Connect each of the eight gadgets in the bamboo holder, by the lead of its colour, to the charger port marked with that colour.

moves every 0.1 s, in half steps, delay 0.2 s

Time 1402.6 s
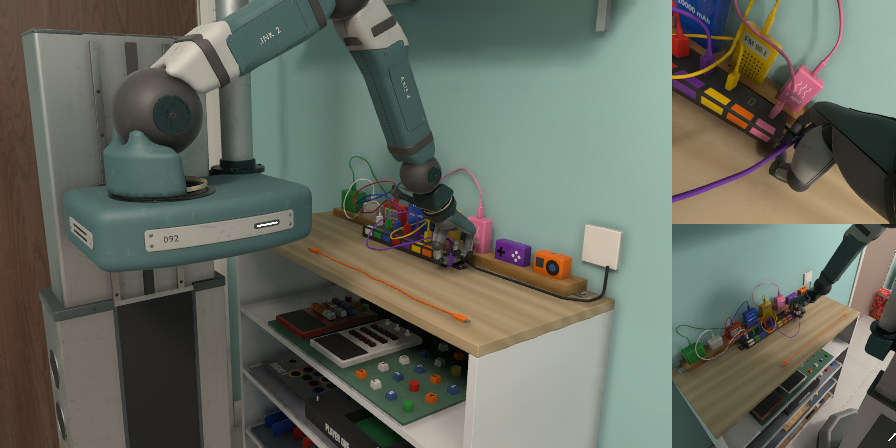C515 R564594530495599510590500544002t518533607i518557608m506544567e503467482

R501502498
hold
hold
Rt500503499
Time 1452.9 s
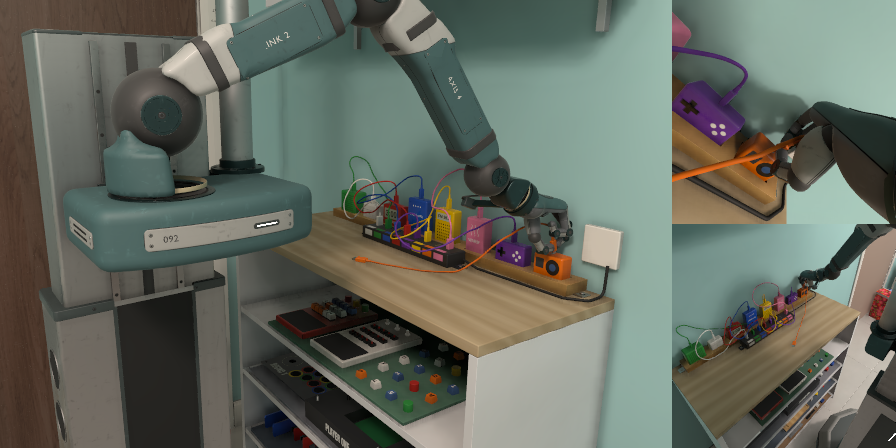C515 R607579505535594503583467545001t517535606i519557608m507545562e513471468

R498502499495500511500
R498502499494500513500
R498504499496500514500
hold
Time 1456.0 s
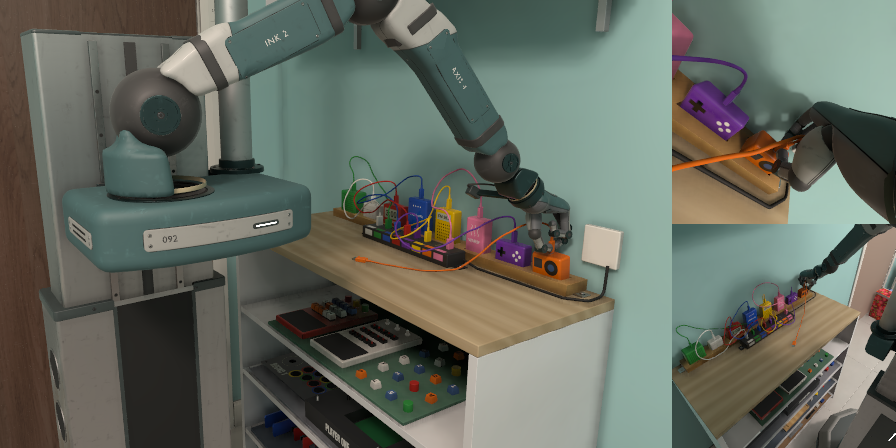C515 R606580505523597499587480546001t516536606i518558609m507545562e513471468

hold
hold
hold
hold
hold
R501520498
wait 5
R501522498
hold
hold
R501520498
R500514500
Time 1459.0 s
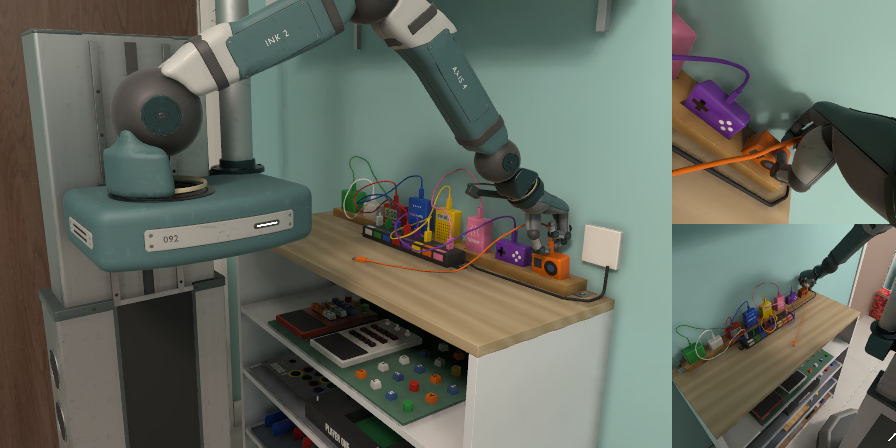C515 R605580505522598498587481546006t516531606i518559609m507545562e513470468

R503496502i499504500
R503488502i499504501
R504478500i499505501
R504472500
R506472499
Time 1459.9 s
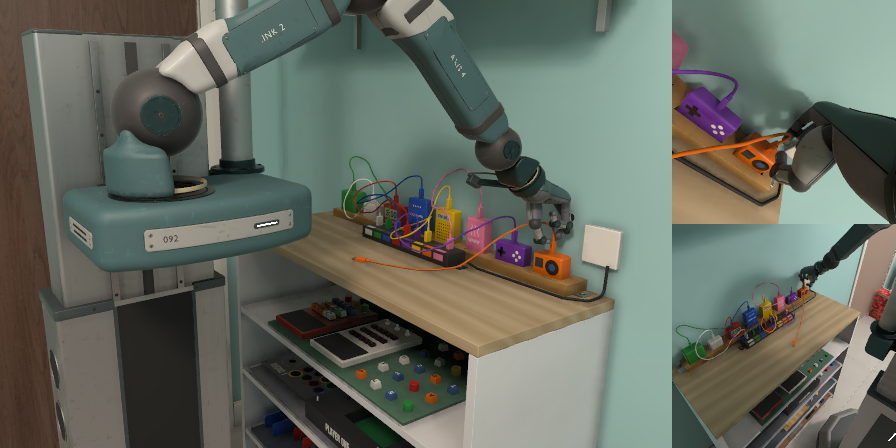C515 R606574503522597497587481546007t516532607i518563609m507545562e511466466

R490474460i500501501
R476474463497502501500i500498500m500499505
R482482476t501500500i501496499m500498507
Rt501501500m500499508
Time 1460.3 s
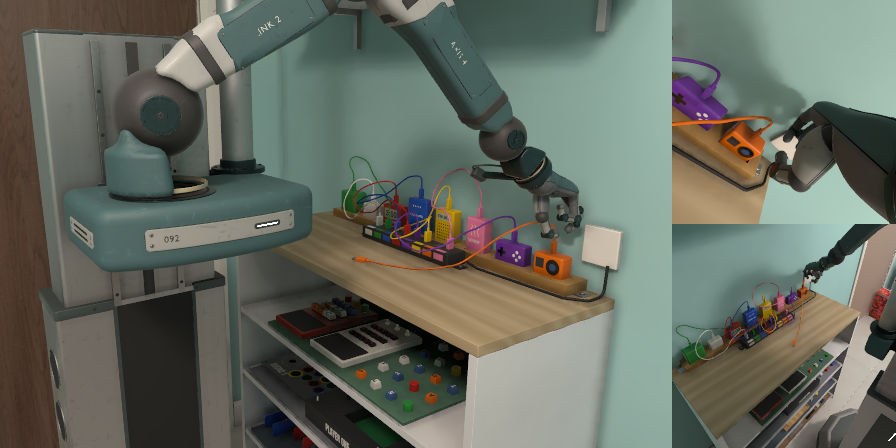C515 R604568496523597495587482545009t516532606i517565609m507545563e508461462

Rm500499507
hold
Ri500499500m500500503
hold
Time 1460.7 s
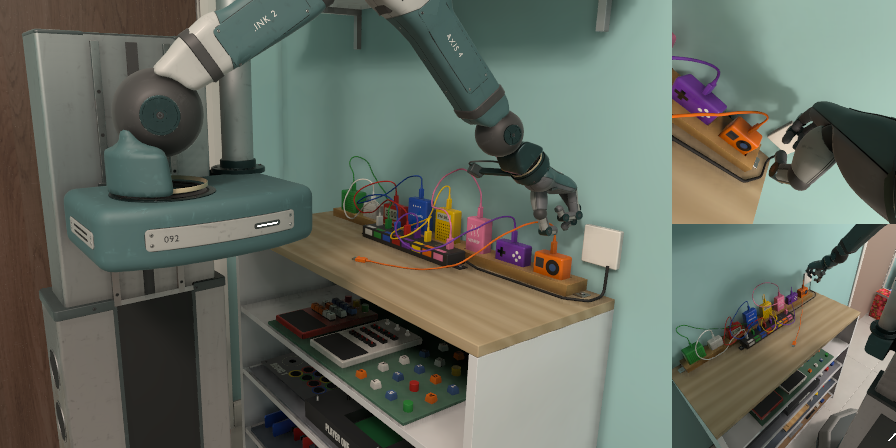C515 R604568494523597494588482545005t517533607i518562608m507543573e508460462

hold
hold
R481492493489490502500t500495500i499505500
R462488485477480506500
R453486481473476509500
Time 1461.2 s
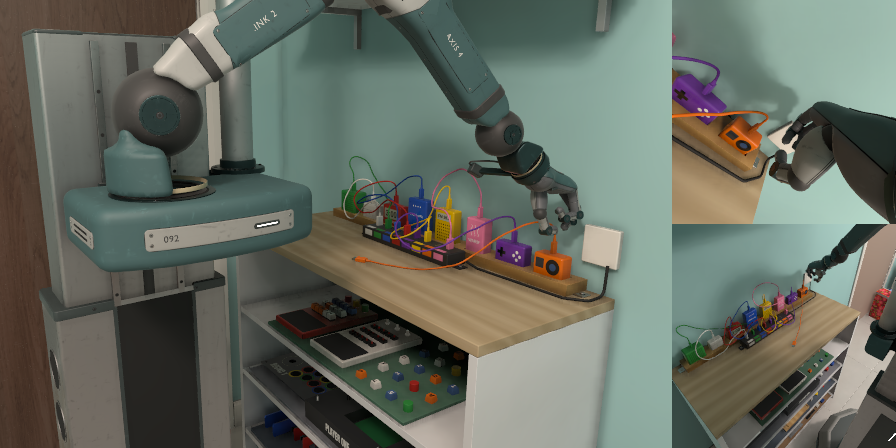C515 R603568494523597494587483546005t517533606i518562608m507544574e507459462

R453486481473476509500
R453488484475474510500
R455488485475474510500
R457490489476472511500
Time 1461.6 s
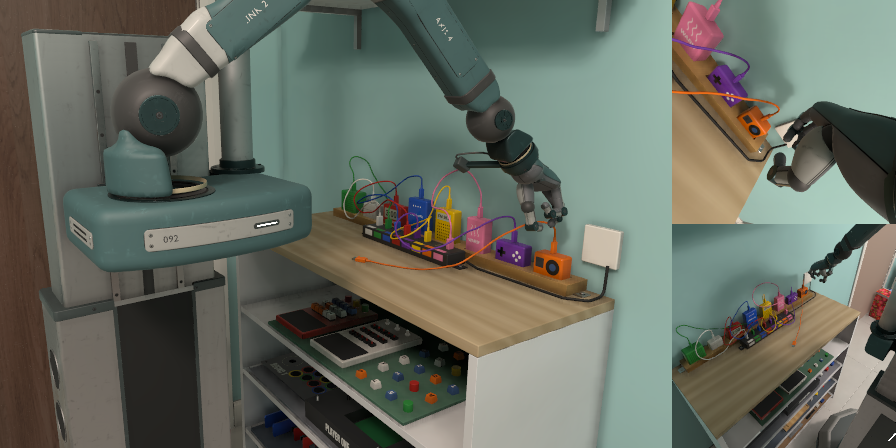C515 R593565490520596478578498563012t517528606i517566608m507544574e501452460

R457492493476472511500
R456494498477470509500
R457494503479470510500
R460496507479470510500
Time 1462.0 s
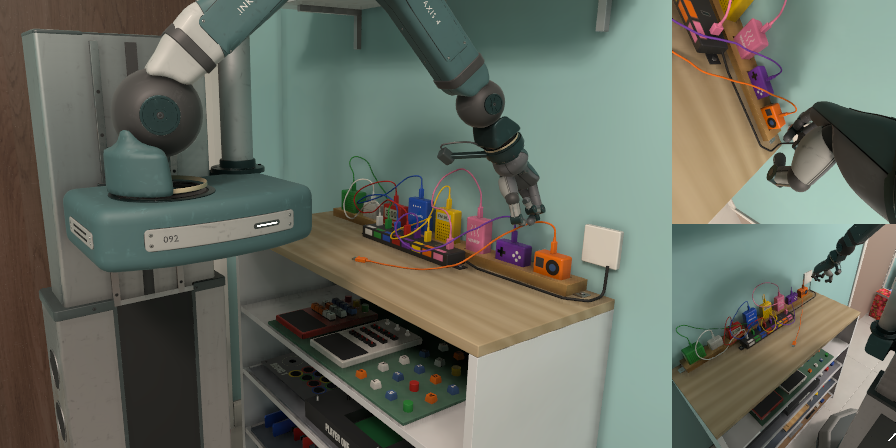C515 R584563487519592465563515576012t517528606i517566608m507544574e497448460

R460498510482470510500
R461500513482468510500
R461500516483468508500
R463500521485468509500
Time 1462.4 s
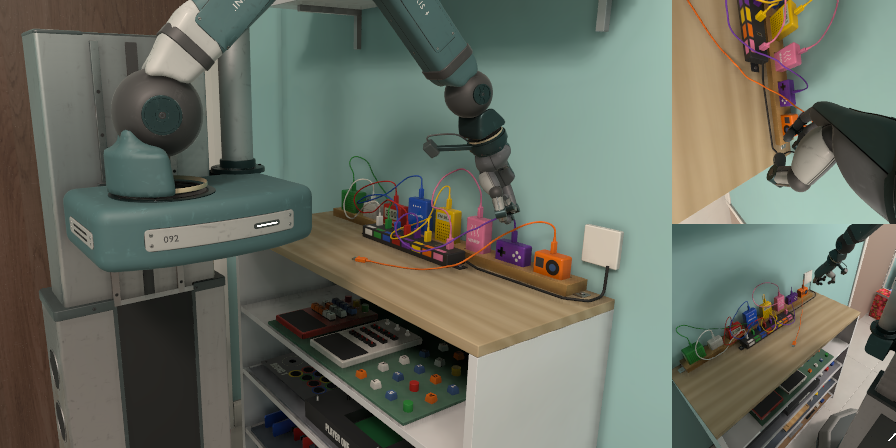C515 R575562489522588457542531585012t517528606i517566608m507544574e493446461

R462502523485468509500
R463502521485466509500
R463504521485466509500
R463504521486466507500
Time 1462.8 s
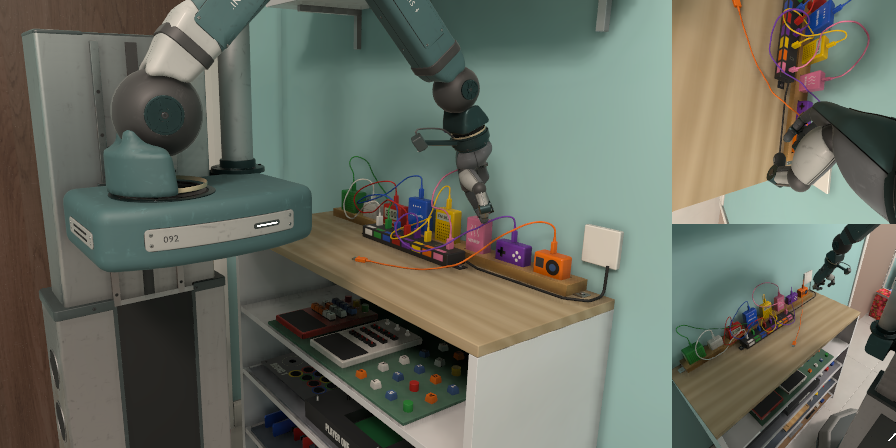C515 R567562493528584453518543588012t517528606i517566608m507544574e491445464

R463502521487466509500
R463502521487466509500
R464502522487466509500
R464502522487466509500
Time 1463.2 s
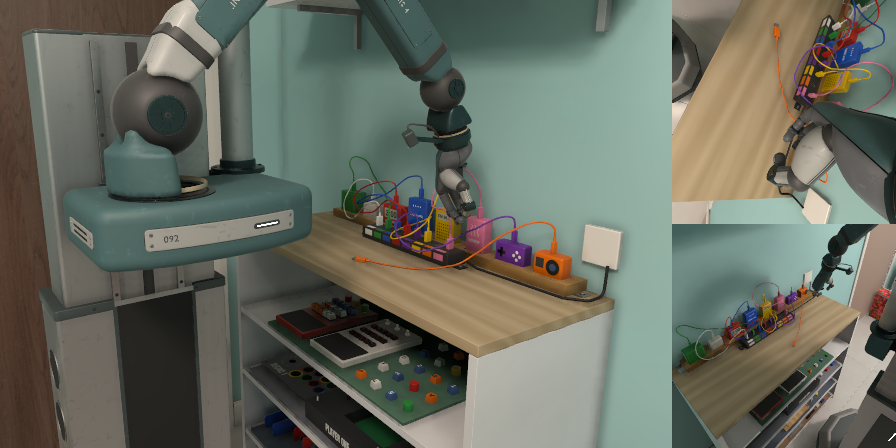C515 R560562497536581453492553585012t517528606i517566608m507544574e489445467

R464502522489466510500
R464502522489466510500
R464504522490466508500
R466506523490466508500
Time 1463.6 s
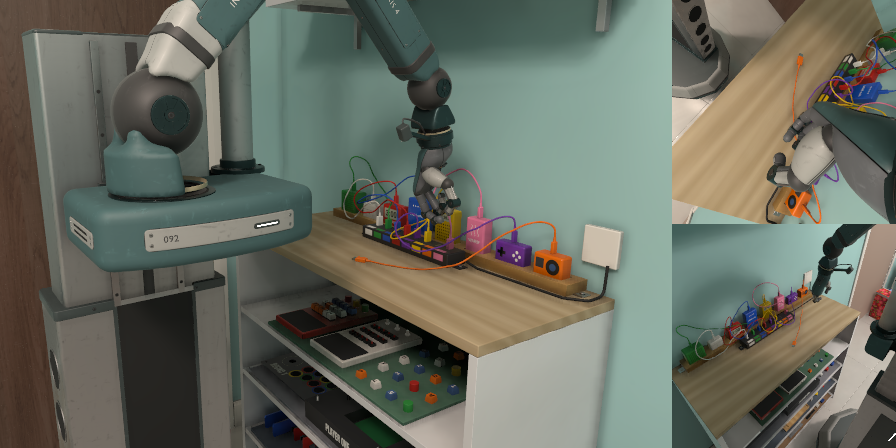C515 R552563502543579456468559574012t517528606i517566608m507544574e487445470

R469506523489466510500
R470506524489466510500
R472508525491464511500
R471510527492464509500
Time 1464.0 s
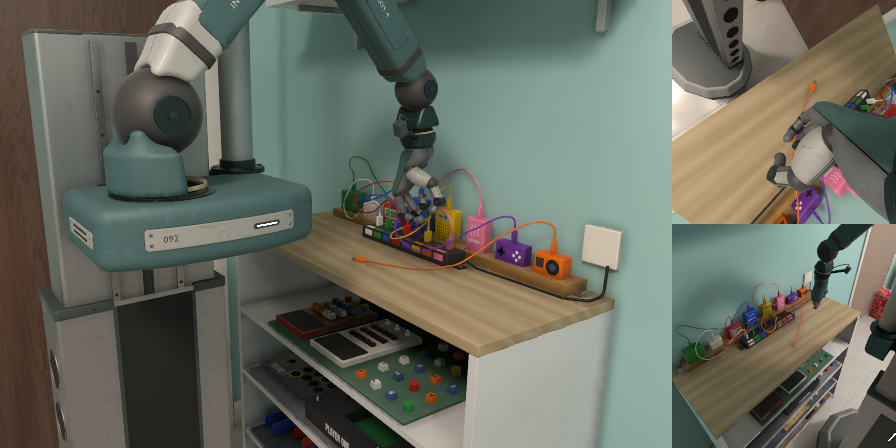C515 R546564507548579462447561559012t517528606i517566608m507544574e486445473

R473510528492464509500
R475510527491466511500
R477512528491466511500
R477514528494466510500
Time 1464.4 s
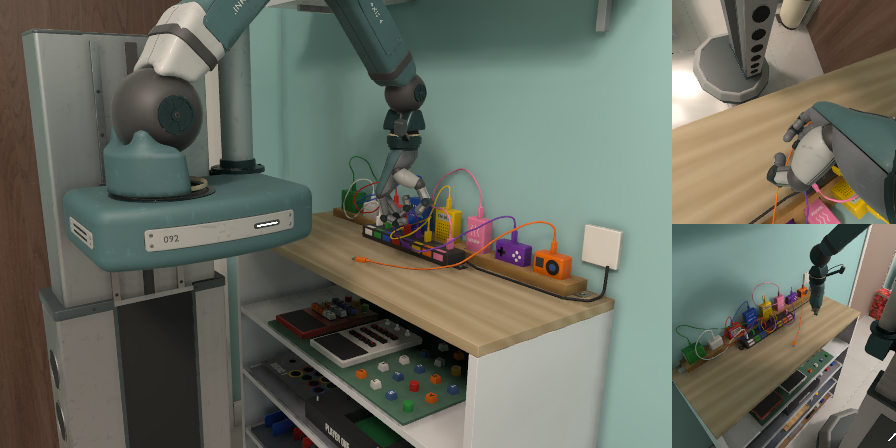C515 R540566513552580470429560538012t517528606i517566608m507544574e485448478

R479514529494466510500
R481514530492464512500
R482516531492464512500
R484516532492466512500
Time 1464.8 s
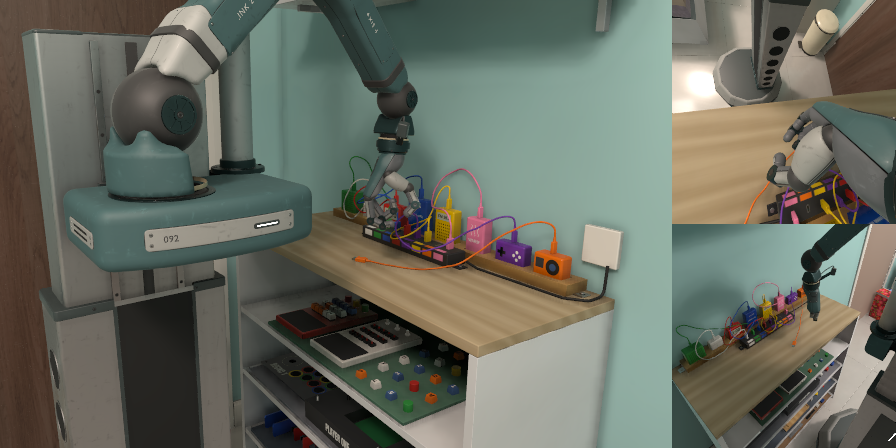C515 R535569520552583479418555515012t517528606i517566608m507544574e486452484

R481516533494466513500
R481516533494466513500
R482516531494466513500
R484518532493466515500
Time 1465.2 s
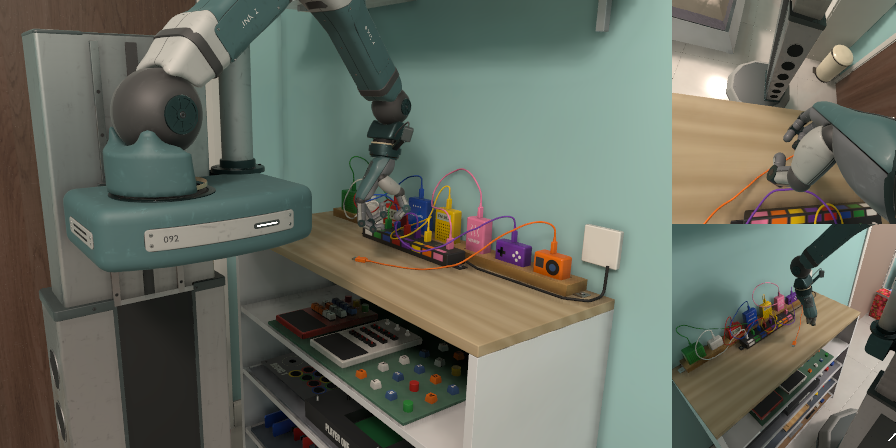C515 R531573527548587488412547489012t517528606i517566608m507544574e486457491

R485518531496468514500
R491514521496478509500
hold
R500500500500498500500
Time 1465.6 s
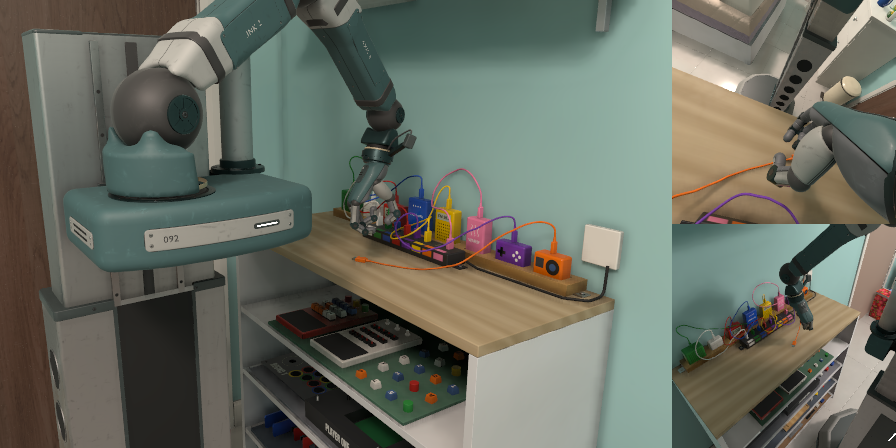C515 R527577534541591495414537466012t517528606i517566608m507544574e487463496

hold
hold
R501500498 B500500501
R503500495 B500500503
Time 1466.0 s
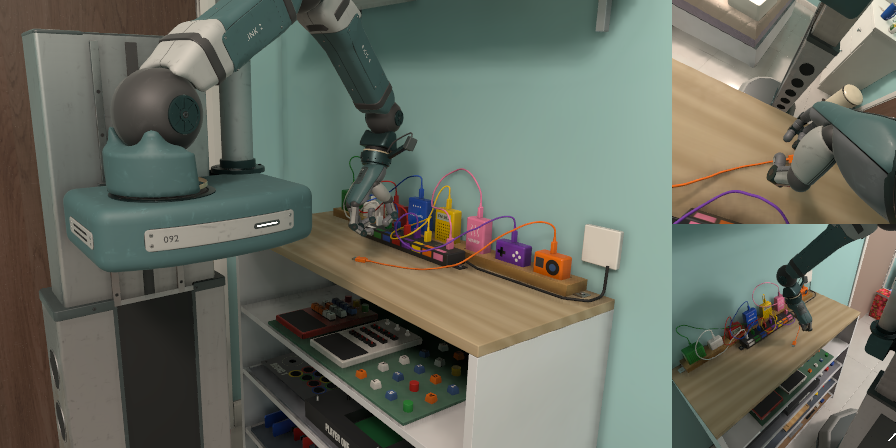C515 R527577535541591496414536465012t517528606i517566608m507544574e487463496

R504500493500502500500 B500500507
R504500493 B500500510
R506500494500502500500 B500500514
R509498489500504500500 B500500516
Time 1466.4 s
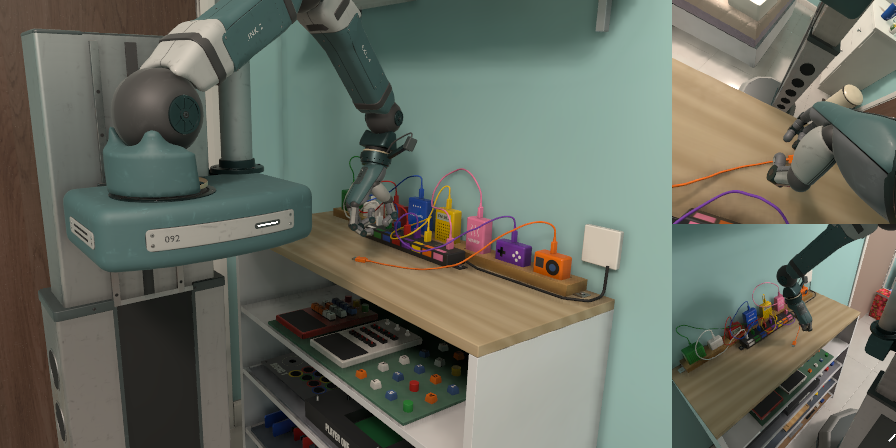C515 R527577535540591496414536464012t517528606i517566608m507544574e487463497

R512498486500506500500 B500500519
R515500482500506500500 B500500520
R518500478500506500500 B500500522
R520500477500508500500 B500500522
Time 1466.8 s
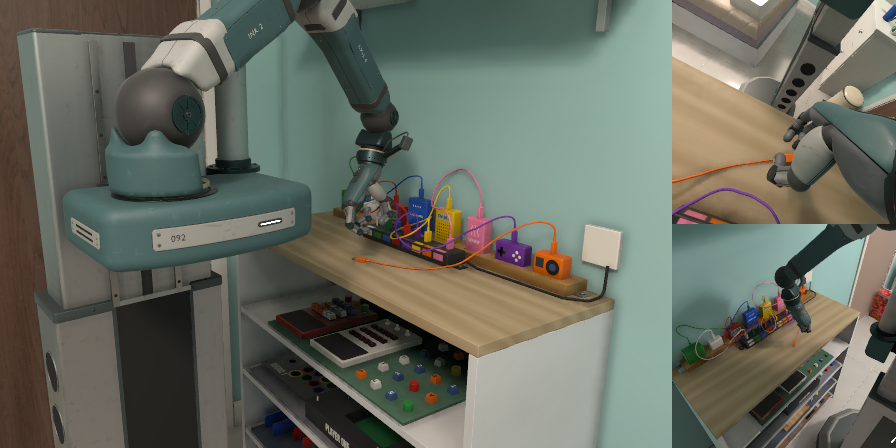C515 R525577537541591497415536462012t517528606i517566608m507544574e486463498

R521500476500508500500 B500500522
R523500475500508500500 B500500522
R523500475500508500500 B500500521
R522500474500508500500 B500500519
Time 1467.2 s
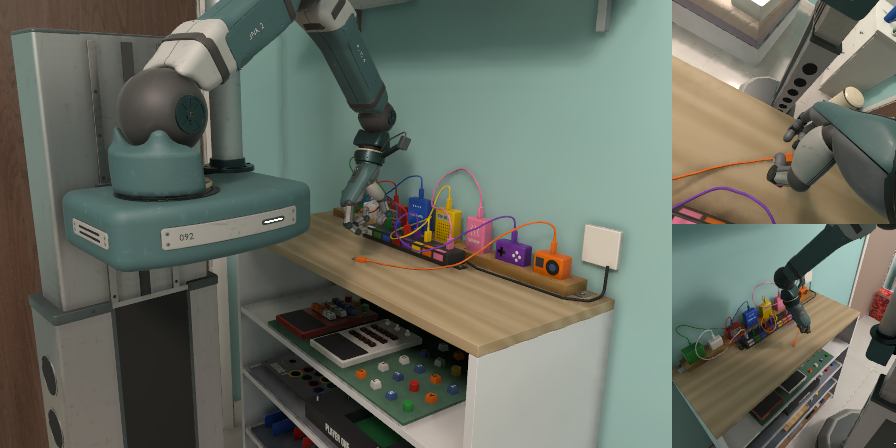C515 R524577538541591497415536461012t517528606i517566608m507544574e486462499

R521500476500508500500 B500500517
R520500478500508500500 B500500515
R518498481500506500500 B500500512
R514498483500506500500 B500500509
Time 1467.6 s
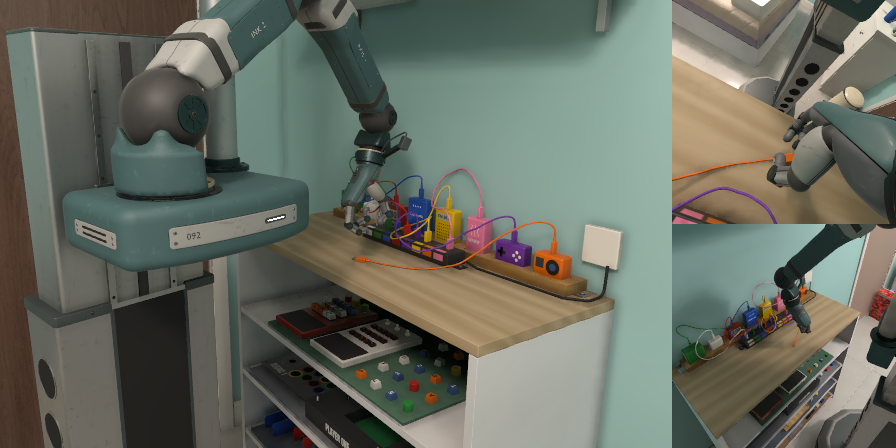C515 R525577537541591497415536462012t517528606i517566608m507544574e487462499

R511500486 B500500506
R508500489500504500500
R508500491500504500500
R507500493
